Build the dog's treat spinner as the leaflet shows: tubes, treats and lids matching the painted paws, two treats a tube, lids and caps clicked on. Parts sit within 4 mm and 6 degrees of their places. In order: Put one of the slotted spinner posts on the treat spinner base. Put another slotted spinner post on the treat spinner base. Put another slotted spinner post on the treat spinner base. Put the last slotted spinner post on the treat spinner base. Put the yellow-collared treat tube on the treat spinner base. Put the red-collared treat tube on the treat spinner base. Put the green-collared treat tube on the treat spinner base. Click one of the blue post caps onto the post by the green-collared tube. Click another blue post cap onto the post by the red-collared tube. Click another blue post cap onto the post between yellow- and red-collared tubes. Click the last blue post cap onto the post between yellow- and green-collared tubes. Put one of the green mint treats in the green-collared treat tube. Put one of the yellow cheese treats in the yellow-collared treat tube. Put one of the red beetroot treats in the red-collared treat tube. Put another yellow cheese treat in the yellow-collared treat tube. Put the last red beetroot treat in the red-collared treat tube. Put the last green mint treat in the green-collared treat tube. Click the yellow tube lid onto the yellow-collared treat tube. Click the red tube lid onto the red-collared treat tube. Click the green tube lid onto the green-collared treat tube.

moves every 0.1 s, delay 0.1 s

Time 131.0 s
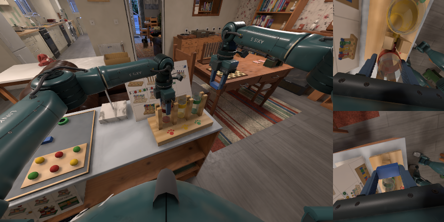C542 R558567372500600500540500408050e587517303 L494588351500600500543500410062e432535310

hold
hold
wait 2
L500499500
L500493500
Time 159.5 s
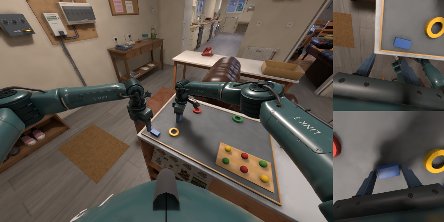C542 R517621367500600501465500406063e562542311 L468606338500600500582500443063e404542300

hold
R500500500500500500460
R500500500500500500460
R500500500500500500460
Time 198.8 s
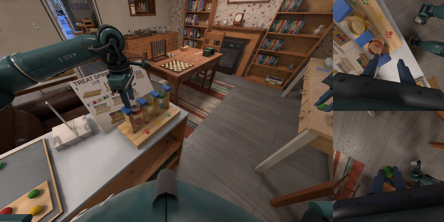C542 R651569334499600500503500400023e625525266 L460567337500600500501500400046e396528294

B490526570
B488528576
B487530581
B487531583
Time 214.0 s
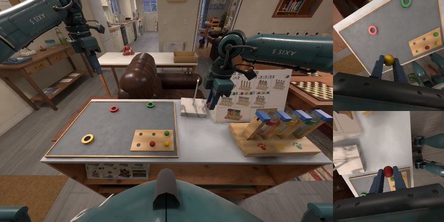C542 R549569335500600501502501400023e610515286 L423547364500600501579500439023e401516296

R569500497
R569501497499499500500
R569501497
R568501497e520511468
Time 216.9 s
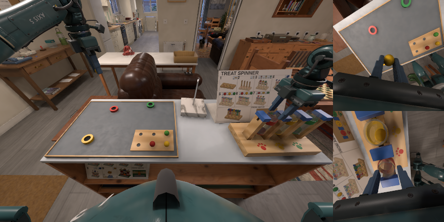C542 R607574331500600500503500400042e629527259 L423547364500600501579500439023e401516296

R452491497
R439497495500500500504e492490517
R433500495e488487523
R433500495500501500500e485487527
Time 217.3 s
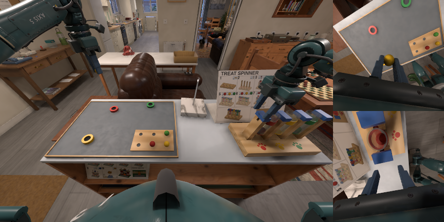C542 R584572329500600500503500400046e626523266 L423547364500600501579500439023e401516296

R432500495e481487531
R432500494e477486533
R432501495e472486535
R433503495
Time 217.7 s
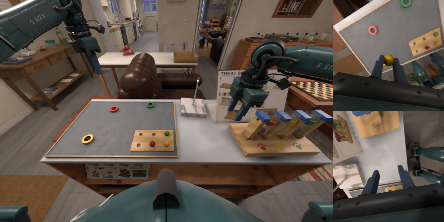C542 R556572327500600500502500400046e616517280 L423547364500600501579500439023e401516296

R436509495500501500500 L500500500
R439517495
R441526496
R443533497e457506532
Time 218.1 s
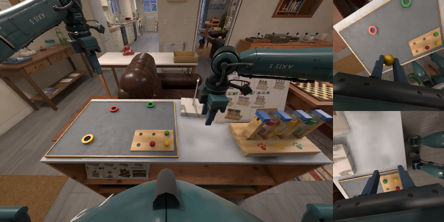C542 R530579324501600500501500400046e600516295 L423547364500600501579500439023e401516296

R445538497e453510530
R446540496501501501500e454514526
R448539497
R452535498
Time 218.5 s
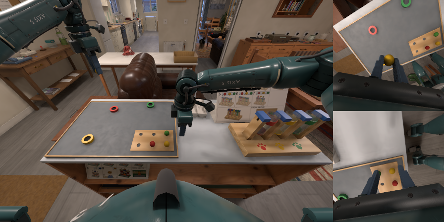C542 R508595322500600500500500400046e579522306 L423547364500600501579500439023e401516296

R464527498
R477518499
R490508501
R497503501
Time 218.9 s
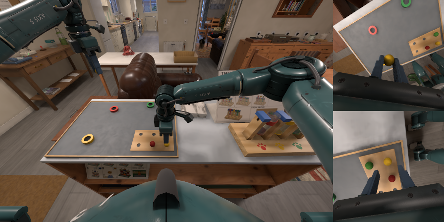C542 R497603321500600500500500400046e569527310 L423547364500600501579500439023e401516296

R500500501500500500500
hold
hold
R501507500
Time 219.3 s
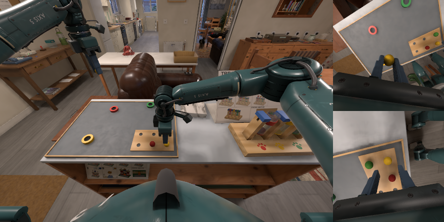C542 R497603321500600500500500400046e568527310 L423547364500600501579500439023e401516296

R502515500
R503524501500501500500
R502529501
R501528500
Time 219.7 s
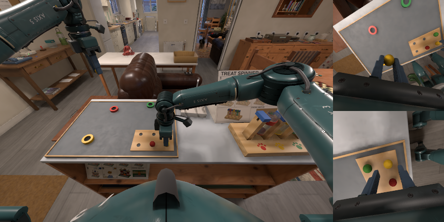C542 R497610322500600500499500400046e568530310 L423547364500600501579500439023e401516296

R501523500
R501515500
R500509500
R500504500
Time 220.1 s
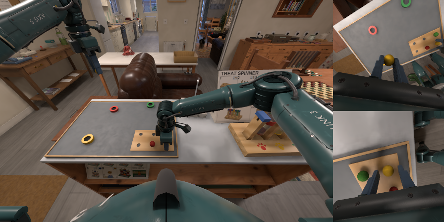C542 R498619321500600500500500400046e567535311 L423547364500600501579500439023e401516296

hold
hold
R500500500500500500460
R500500500500500500460
R500501500500500500460
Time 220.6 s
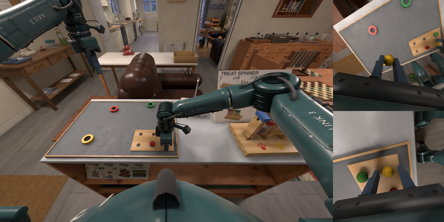C542 R498619322500600500499500400039e567536311 L423547364500600501579500439023e401516296

R500500500500500500465
hold
R500500500
hold
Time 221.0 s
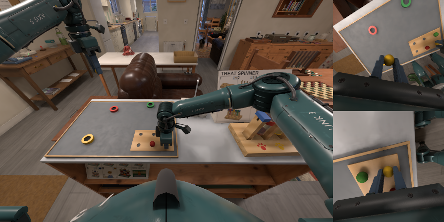C542 R498619322500600500499500400023e567536311 L423547364500600501579500439023e401516296

hold
R504484500
R510467501
R525454502e529469492
R539451502
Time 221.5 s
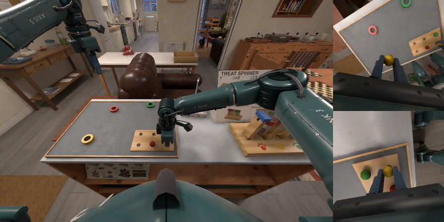C542 R500611322500600501499501400023e573529309 L423547364500600501579500439023e401516296

R547449503
R548449503499499500500
R549448503
R549449503
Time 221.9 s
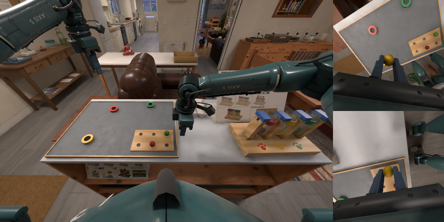C542 R519590323499600501500501400023e593518300 L423547364500600501579500439023e401516296

R551454504
R554462504499499499500e537491468
R559472504e536496466
R562481505e536503464
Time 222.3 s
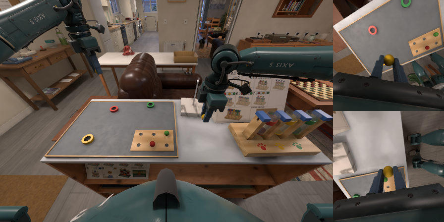C542 R541572325500600500501500400023e609514286 L423547364500600501579500439023e401516296

R566490505e533509464
R569496506e531513463
R571500505500499500500e527515464
R571501505
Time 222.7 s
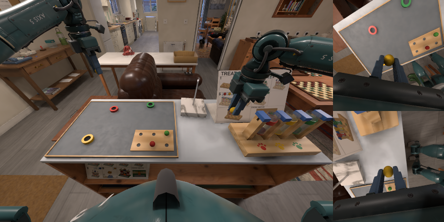C542 R568568328500600500501500400023e622519271 L423547364500600501579500439023e401516296

R571500505
R570500506
R570500506
R570501506
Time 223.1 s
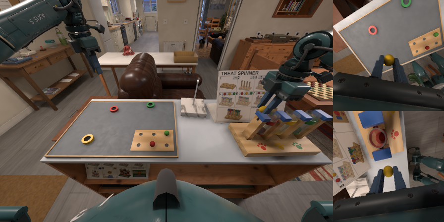C542 R598568330499600500502500400023e628525261 L423547364500600501579500439023e401516296

R569501506500499499500e504503490
R564501505e501498497
R549500504e500499500
R532500503
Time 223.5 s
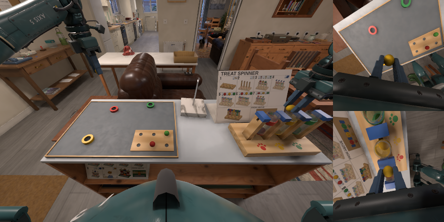C542 R625568332499600500503500400023e629525258 L423547364500600501579500439023e401516296

R515499502
hold
R500500501
hold
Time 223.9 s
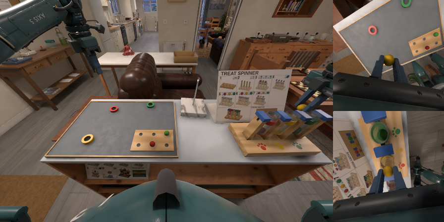C542 R631568333500600500503500400023e629526258 L423547364500600501579500439023e401516296

hold
hold
R499503500
R499508500
R500514499
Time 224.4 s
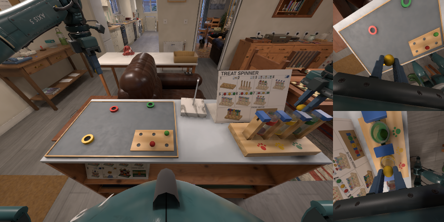C542 R631569333500600500503500400023e629526258 L423547364500600501579500439023e401516296

R500516498
R500514499
R500510499500500500519
R500505500
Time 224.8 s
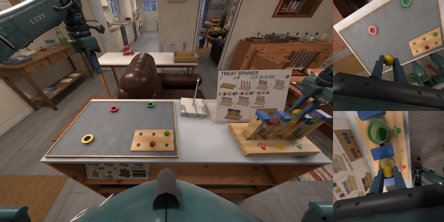C542 R631575333500600500503500400025e630528257 L423547364500600501579500439023e401516296

hold
hold
hold
hold
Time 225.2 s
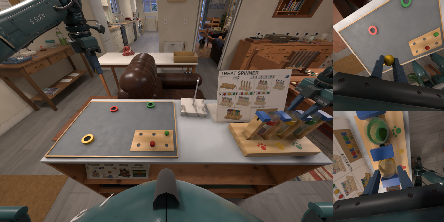C542 R631575333500600500503500400042e630528257 L423547364500600501579500439023e401516296

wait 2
R498499500
R486494499
R471489498
R453491497
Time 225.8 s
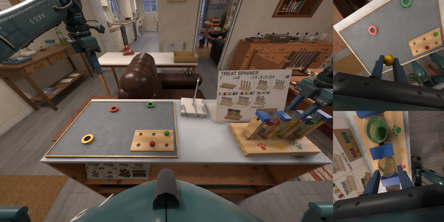C542 R627574332500600500503500400042e630527257 L423547364500600501579500439023e401516296

R441496497500500500504
R434500496e495493512
R433500496e493491516
R433500496500501501500e491489519
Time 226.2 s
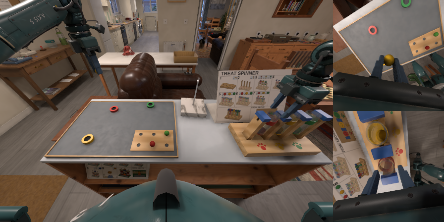C542 R603572331501600500503500400046e628525261 L423547364500600500579500439023e401516296

R434500496
R434500496
R433500496
R433500496
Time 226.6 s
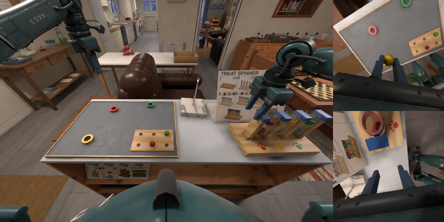C542 R579572329500600500502500400046e624522269 L423547364500600501579500439023e401516296

R434499497500501500500e471484536
R434500497e467483536
R435500496e463485535
R435502496e459490535
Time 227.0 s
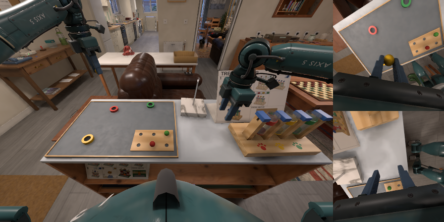C542 R548572327501600500501500400046e609515287 L423547364500600501579500439023e401516296

R436505497e457493533
R438512497e454497531
R440518497500501501500e451501529
R443526497
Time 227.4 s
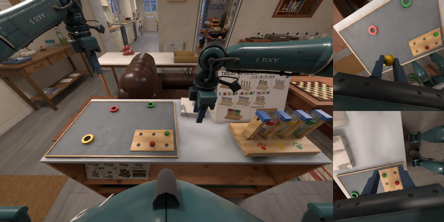C542 R522576325501600500501500400046e589513300 L423547364500600501579500439023e401516296

R444532497
R446537497
R447538497
R449537498
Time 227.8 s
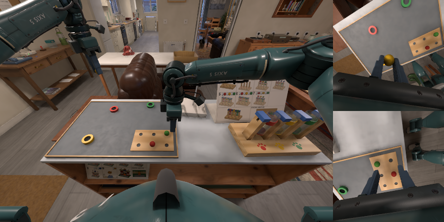C542 R498589323500600499500499400046e568520309 L423547364500600501579500439023e401516296

R453535499
R465526499
R478517500501501500500
R491508501
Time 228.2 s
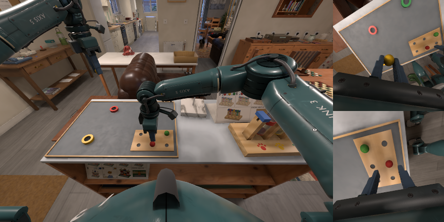C542 R481601321500600499500499400046e553527311 L423547364500600501579500439023e402516296

R497503501
hold
hold
hold
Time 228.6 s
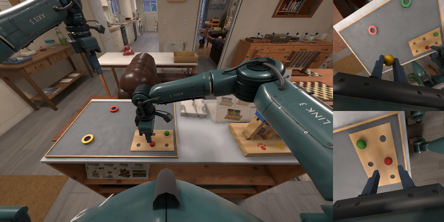C542 R479603322500600500499500400046e552528311 L423547364500600501579500439023e401516296

hold
R501507500
R501515500
R501525500e496511501
R501529500500499500500e496511500
R501529499e497513500
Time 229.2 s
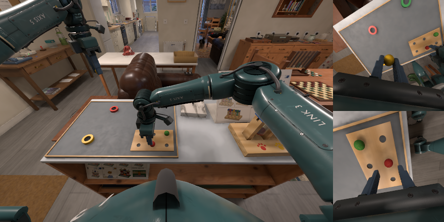C542 R480611322500600500500500400046e550532311 L423547364500600501579500439023e401517296

R501523500
R500515500
R500511500
hold
